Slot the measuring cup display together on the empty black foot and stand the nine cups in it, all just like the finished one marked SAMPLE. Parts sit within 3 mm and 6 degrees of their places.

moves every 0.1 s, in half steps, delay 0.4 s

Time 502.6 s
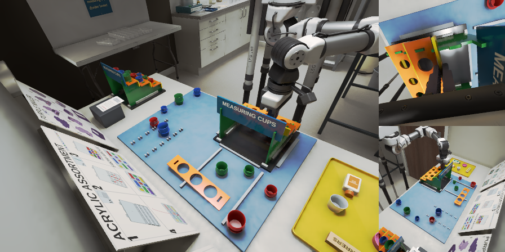C541 R560608367500600500431500428013e646551393

R500462500
R497432497500498500500
R491410492500492500535e484452501
R470396481500476500500e459436491
R449400467501458499500e437432481
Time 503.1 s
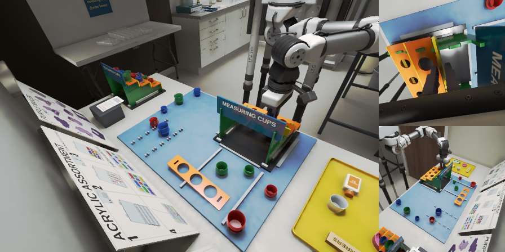C541 R559606367500600500431500428015e646551393

R421430450501438499500e411444467
R400468436500422500500e396458462
R390506432500414500500e385478458
R390530432500412500500e385496461
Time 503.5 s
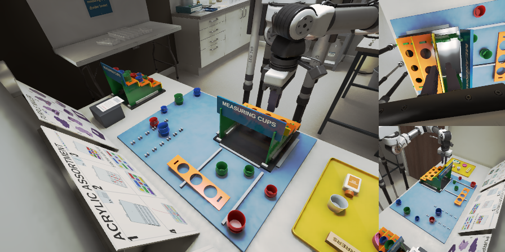C541 R556587364500600500439500421024e642542393

R395548433500414500500e386512465
R396560435497416500500e387524470
R401572438497420500500e388536474
R407582441497426500500e392544481
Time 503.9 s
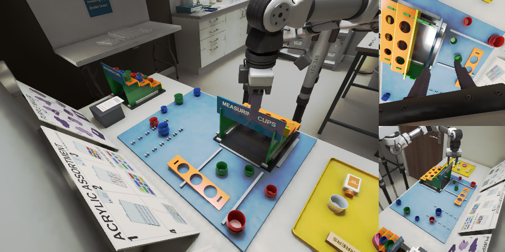C541 R536582351500600502490502401050e621533386

R418594447500434500500e400554487
R429604454499442501500e411560491
R449612467497458500500e435562494
R469610480497474500500e458560495
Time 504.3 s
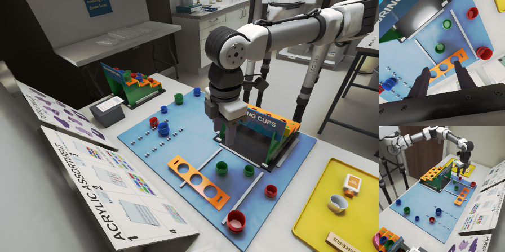C541 R515594338501600502547501412050e597537379

R485588489499486501500e480546496
R496562496
R501530499
hold
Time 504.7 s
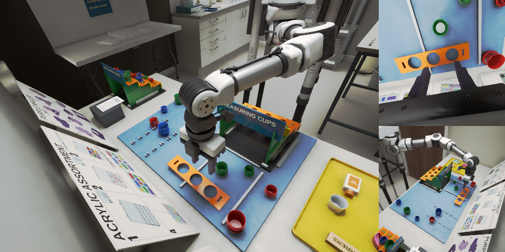C541 R502615330501600502575501434050e579548377

R500502500
hold
R500504500500502500500
R501516499504508504500
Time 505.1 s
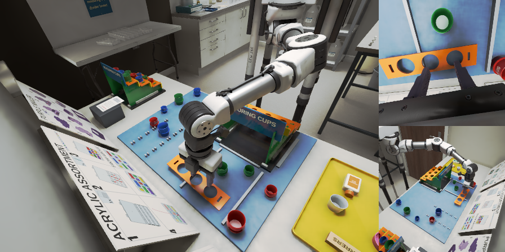C541 R501625329500600501578501437050e576555377

R504530499509512508500
R504542499509512508500
R500546500505510506500
R499536501503506503500
R499524501
